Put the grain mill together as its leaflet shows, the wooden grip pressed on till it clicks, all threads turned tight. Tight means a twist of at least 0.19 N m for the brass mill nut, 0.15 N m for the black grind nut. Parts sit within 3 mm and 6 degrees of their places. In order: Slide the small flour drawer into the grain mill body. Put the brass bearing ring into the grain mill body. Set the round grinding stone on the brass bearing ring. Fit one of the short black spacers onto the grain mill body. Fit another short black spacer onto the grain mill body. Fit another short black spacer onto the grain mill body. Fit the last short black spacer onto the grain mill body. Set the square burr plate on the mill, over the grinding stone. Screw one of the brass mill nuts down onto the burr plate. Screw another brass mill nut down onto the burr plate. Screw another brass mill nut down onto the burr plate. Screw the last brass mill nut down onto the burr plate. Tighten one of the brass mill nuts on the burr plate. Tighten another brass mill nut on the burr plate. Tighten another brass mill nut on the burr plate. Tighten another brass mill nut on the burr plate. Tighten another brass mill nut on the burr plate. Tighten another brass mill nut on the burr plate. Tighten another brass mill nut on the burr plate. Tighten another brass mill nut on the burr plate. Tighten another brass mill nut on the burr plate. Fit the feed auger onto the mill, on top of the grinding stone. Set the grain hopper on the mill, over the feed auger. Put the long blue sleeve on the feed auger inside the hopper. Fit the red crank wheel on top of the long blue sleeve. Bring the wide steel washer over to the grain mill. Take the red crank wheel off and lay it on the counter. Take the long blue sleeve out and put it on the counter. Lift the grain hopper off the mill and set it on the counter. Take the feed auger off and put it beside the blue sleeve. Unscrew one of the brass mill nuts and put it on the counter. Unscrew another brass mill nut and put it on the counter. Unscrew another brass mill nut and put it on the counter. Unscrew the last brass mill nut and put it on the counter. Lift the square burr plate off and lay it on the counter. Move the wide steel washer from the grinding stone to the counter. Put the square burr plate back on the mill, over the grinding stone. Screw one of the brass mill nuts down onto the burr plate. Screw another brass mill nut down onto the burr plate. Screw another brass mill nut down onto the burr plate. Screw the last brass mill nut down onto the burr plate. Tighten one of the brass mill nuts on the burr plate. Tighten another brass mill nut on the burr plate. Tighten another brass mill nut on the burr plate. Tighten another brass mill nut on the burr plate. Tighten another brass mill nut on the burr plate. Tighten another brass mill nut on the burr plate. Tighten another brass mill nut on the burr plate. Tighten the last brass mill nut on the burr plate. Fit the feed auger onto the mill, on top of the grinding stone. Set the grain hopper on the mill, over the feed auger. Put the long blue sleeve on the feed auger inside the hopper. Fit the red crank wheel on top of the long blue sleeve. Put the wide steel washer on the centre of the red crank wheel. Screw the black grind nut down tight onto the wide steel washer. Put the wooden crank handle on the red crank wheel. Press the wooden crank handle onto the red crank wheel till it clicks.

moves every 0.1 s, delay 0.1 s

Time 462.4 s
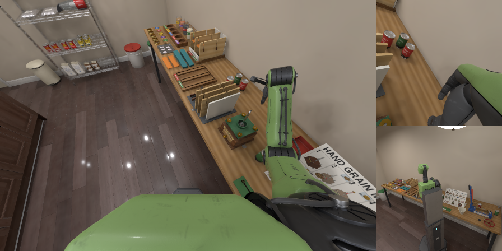C558 R600622363513599495558497581021t516522624i514574627m507543574r490540566e584611284 E500558

R495541468494489493500
R494537467494489493500
R494534468494489494500
R494527473495491495500
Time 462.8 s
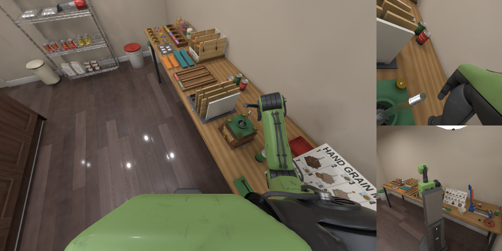C558 R599640348525596490542498591021t516522624i514574627m507543574r490540566e586621263 E500558

R494520479497493497500
R496511488498496498500
hold
hold
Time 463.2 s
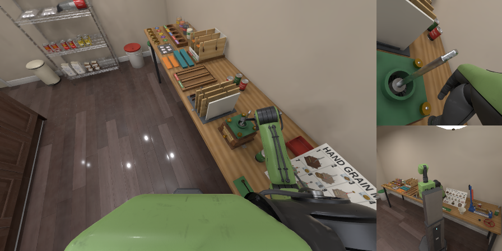C558 R598645342529595489536500593021t516522624i514574627m507543574r490540566e587623256 E500558

hold
hold
R499506500500496498500
R499511499499491497500
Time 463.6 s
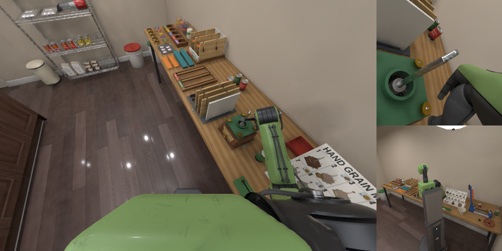C558 R597645342529595489535500594021t516522624i514574627m507543574r490540566e587623256 E500558

R499514499498489496500
R498513500499489496500
R498512500500491496500
R499509500500493497500
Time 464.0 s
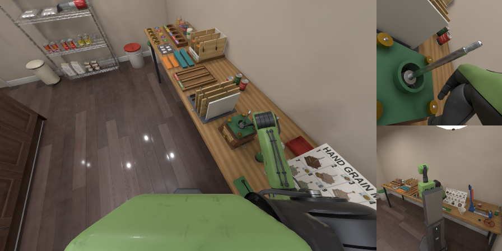C558 R597651342536593492521500598021t516522624i514574627m507543574r490540566e586624252 E500558

hold
R499502500
hold
hold
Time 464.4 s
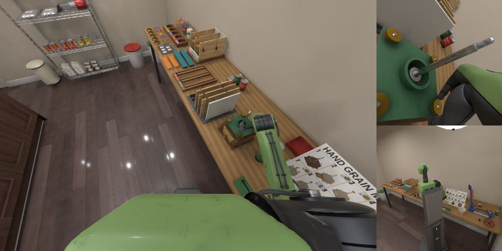C558 R597653342538592494516500599021t516522624i514574627m507543574r490540566e586625250 E500558

Rt499503500i500492500
Rt499504500i500491500
Ri501491500
Rt500503500i500496499
Rt500503500i500498499
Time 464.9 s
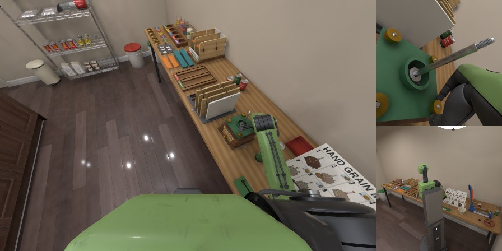C558 R597653342538592494516500599015t515526624i514569627m507543574r490540566e586625250 E500558

Rt500503500
Rt500503500
Rt500504500
Rt501500500i500495500
Rt501508498i501486497m500500499r500501499
Rt502519493i503475492m500500497r500500497
Rt503530488i506465485m500500497
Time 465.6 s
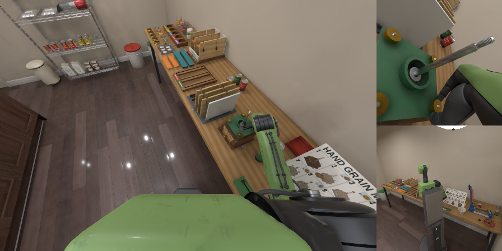C558 R597653342538592494516500599010t515530624i514568627m507543573r490540565e586625250 E500558

Rt503531487i506465484m500500497r500500497
Rt504528488m500500497r500500497
R494498502500500501500m500500497r500500497
R493498503500506504500i505468485m500500497r500500497
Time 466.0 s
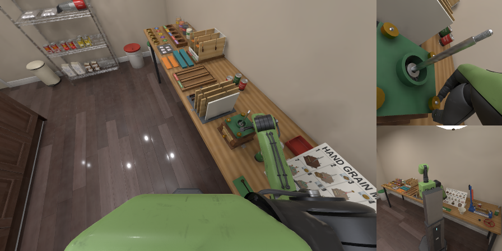C558 R598653341539592494517500599003t514536622i516564626m507543570r490540562e585624250 E500558

R493498503501512507500m500500497r500501497
R494497504503515509500m500500497
R495497503504516509500m500500497r500501498
R495497502504516509500i506471486
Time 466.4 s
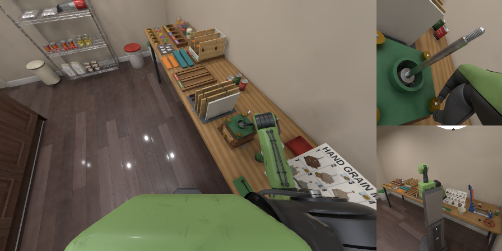C558 R598653341529595490533500594002t511535623i515562625m507544566r490541558e585624252 E500558

R496497502504516508500t509526488i506470486m500501498r500501498
R496497502504516508500
R496497502505516508500
R495497502506516508500
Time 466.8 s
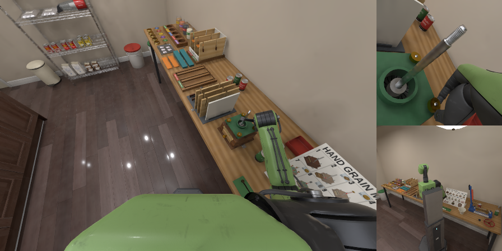C558 R598653341515598490554500584001t510537622i515561625m507544563r490542556e586624254 E500558

R495497503506516508500t512524489m500501499r500501499
R495497503507516507500t512526488i506468485
R495497503507516507500
R495497502508516507500
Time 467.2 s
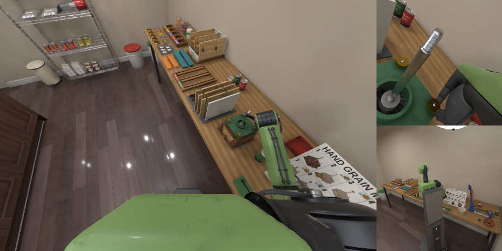C558 R598653341504600497572500569000t508539621i516559625m507545562r490543555e586623254 E500558

R495497502509515507500t515524489
R494498502510515507500t510522490i506469483
R494498502511514507500
R494498502512513507500
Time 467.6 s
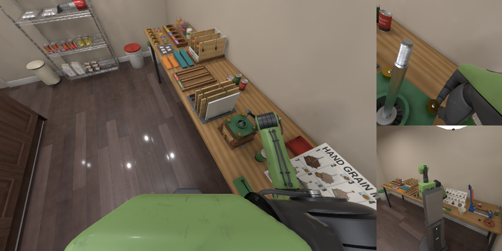C558 R598653341495599509586500551000t507547618i516558625m507545562r490543555e587623252 E500558

R493498500512511506500t508507496i506471484
R493497499508507504500t508508497i506471485
hold
hold
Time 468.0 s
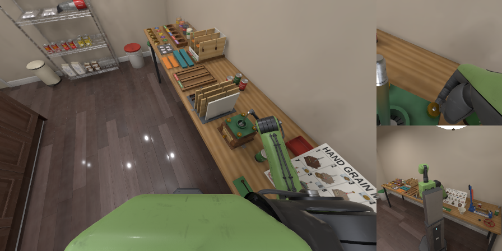C558 R598653341490597523592500540000t510555615i516555624m507546562r490543555e589623247 E500558

Rt508509496i506470484
R497498500500500500500
hold
Rt508511495i506470484
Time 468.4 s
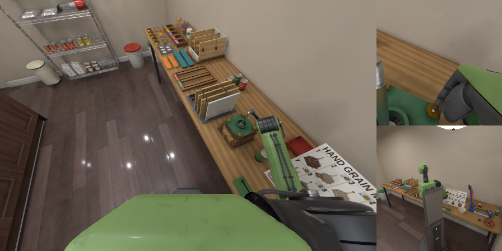C558 R599653341491597523592500539000t510555616i517552624m507546562r490543555e589622247 E500558

R494498499
hold
Rt508504498i504479488m500499501r500499502
Rt507487504i501498497m500497504r500498506
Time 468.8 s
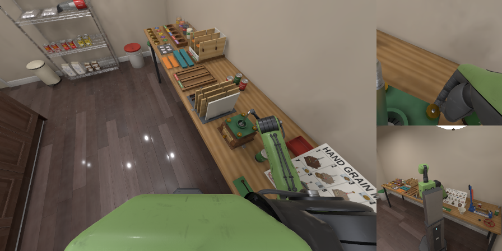C558 R599653341491597523592500539000t509555617i517551625m507546563r490543555e589622248 E500558

Rt504472506i499515501m499499507r500497507
Rt504470506i499519502m499499510r500499506
Rt504468507i498516502r500499506
Rt507466508m500499504r500500504
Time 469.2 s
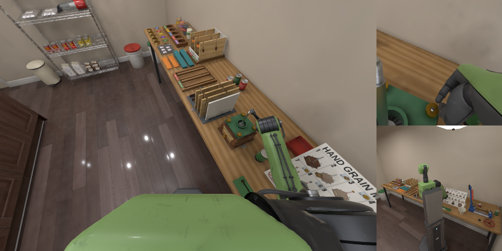C558 R599653341491597523592499539000t508547616i516567626m506544571r490540563e590622248 E500558

Rt509466508i499502500m500500502
Rt514471506
Rt504497501
R501499499500500500500t499509500
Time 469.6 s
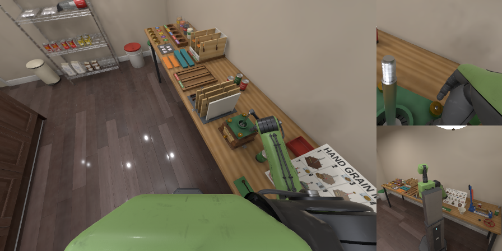C558 R599653341491597523592500539032t519510625i515571626m506544574r490540566e591623247 E500558

R497498499497495498500t496513499
R492496502492490496500t497509499
R491496504489487495500
R495498504489486494500
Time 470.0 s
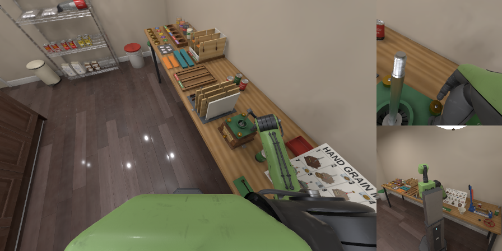C558 R597652342492599515588499548020t515523624i515571626m506544574r490540566e589623249 E500558

R498500502490485494500
R499500502491485494500
R498500501492485494500
R498500502493485493500
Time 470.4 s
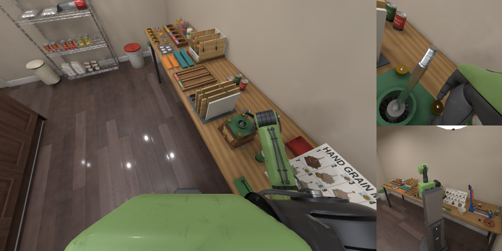C558 R596652342500600500576500565019t515523624i515571626m506544574r490540566e587624254 E500558

R498500501494484493500
R498500501494484493500
R498500500495484493500
R498500501496484493500
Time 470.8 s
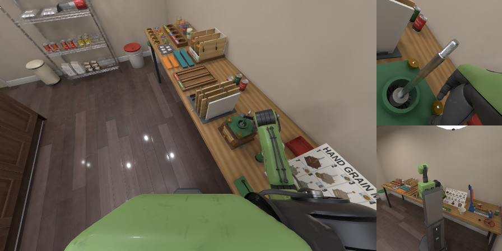C558 R596652342511599492559500581019t515524624i515571626m506544574r490540566e586624254 E500558

R498500500496484493500
R498500500496485492500
R498500500496484492500
R498501500497484492500
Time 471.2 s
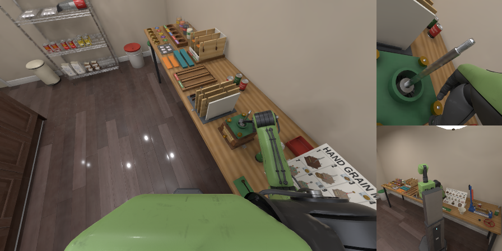C558 R596652342524597490538499592019t515524624i515571626m506544574r490540566e585624253 E500558

R498501500498484492500
R498501499498485492500
R498500499499490494500
hold
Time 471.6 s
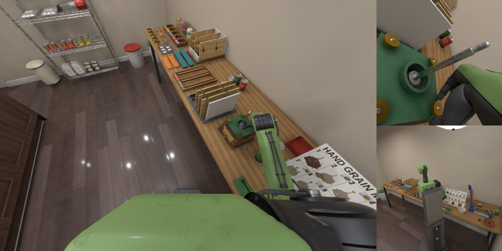C558 R596652342537593494517499599019t515524624i515571626m506544574r490540566e585625251 E500558

hold
R500500500500500500500
Ri499496500
Rt500502501i499494501
Rt500503501i500493501
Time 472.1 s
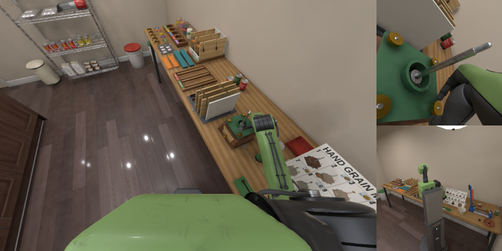C558 R596652342538592495515499599018t515524624i515570626m506544574r490540566e585625250 E500558

Rt500503500i501491500
Rt500505500i501491500
Rt500505500i500495499
hold
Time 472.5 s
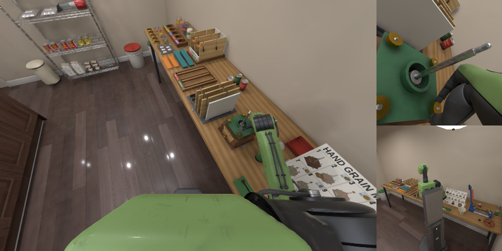C558 R596652342538592495515499599011t515528624i515564628m506544574r490540566e585625250 E500558

Rt500503499i502486497
Rt502516495i505473492m500500497r500500498
Rt503527489i507462484r500500497
Rt504532486i506458478m500500497
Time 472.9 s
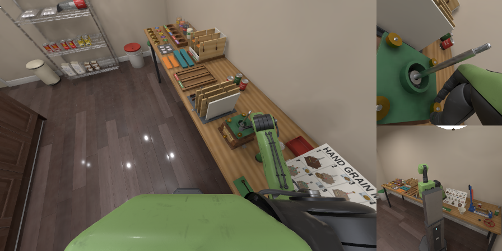C558 R596652342538592495515499599008t515530624i520561628m506544573r490540565e585625250 E500558

R502502499500506503500m500500497r500500497
R507504499500513506500t501527488m500500497r500500497
R509505498501517508500t503526488m500500497
R508506497501518509500t504528487i507464480m500500497r500500497
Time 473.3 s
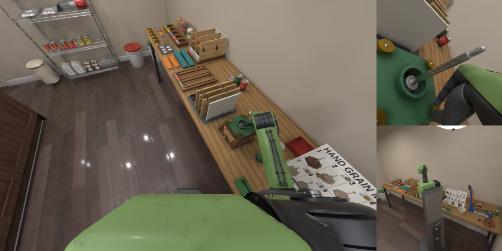C558 R597650343530595493529498596001t515533624i517553626m506544569r490540561e586624253 E500558

R507507495501517509500
R507508494502517508500t504529487m500500497r500501497
R506508494502517508500
R506508494502517508500m500500497r500501498
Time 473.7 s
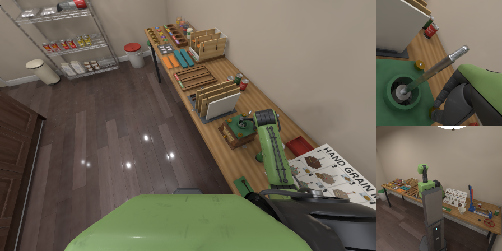C558 R597650343519598492548498588001t513533623i517553626m506544566r490541558e586624254 E500558

R506508493503517508500
R506508492503518508500
R506508492503517507500m500501499r500501499
R505508492504517507500
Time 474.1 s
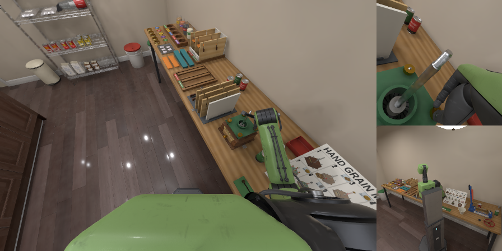C558 R597650343506600497567498574000t510533623i517553625m506544564r490542557e587623255 E500558

R505508491505517507500
R505508491506517507500
R504508491507516507500
R504508490507515507500
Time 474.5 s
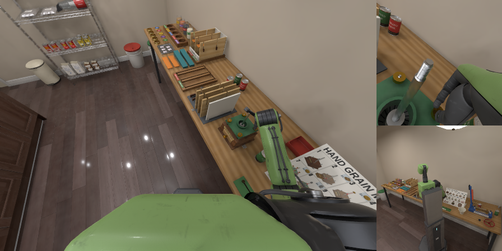C558 R598650343495599509583499555000t506535622i518552625m506545563r490542556e588623253 E500558

R504508490509514506500
R504508490510513506500
R504508490506509505500
Rt512524490r500501500
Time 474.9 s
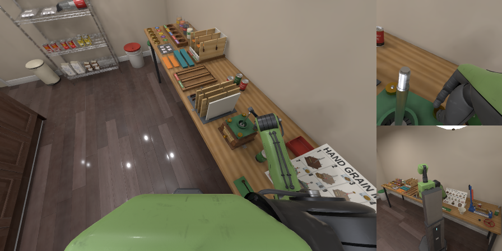C558 R598650343490597524591499542000t506537621i518553626m506545563r490542556e590623249 E500558

hold
R504508493498501500500
hold
R501500499500500500500
hold
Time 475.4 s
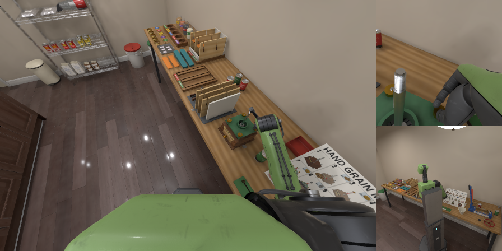C558 R598650343490596525591499541000t506537621i518553626m506545563r490543556e590623249 E500558

hold
hold
R500499499500500500500
hold
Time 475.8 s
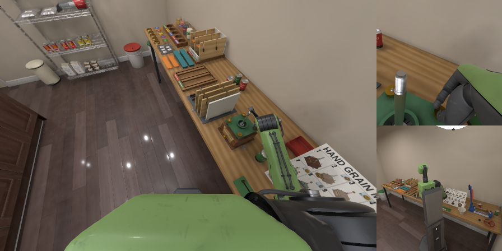C558 R597650344489596525591499541000t505537621i518551625m506545563r490543556e589623249 E500558

hold
hold
hold
R500499499
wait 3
Rt513523491i505474484
Rt511513496i502487492m500499503r500499503
Rt511496502i499508500m500500506r500497507
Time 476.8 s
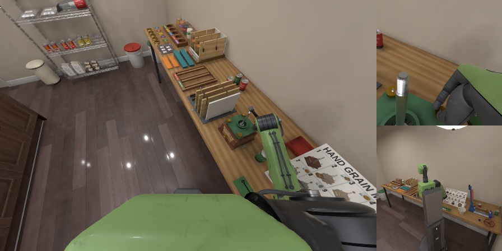C558 R597650344489596525591500541000t505536621i518549624m506545563r490543556e589623249 E500558

Rt509487503i496528505m500499510r500499507
R501500502t506485503i496530506m500499508r500499506
Rm500499504r500499504
Ri499506500m500500502
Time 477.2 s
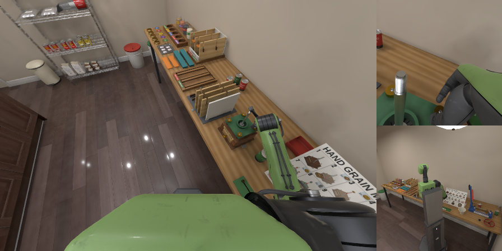C558 R597650344489596525591500541015t515526624i516568625m506543573r490541564e589623249 E500558

hold
hold
hold
R501501499
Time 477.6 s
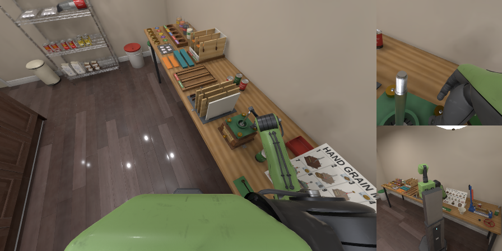C558 R597650344489596525591499541019t515523624i515571625m506544574r490540566e589623250 E500558

R502501496499501500500
R503497493498503500500
R502486495499504500500
R501479499498503499500
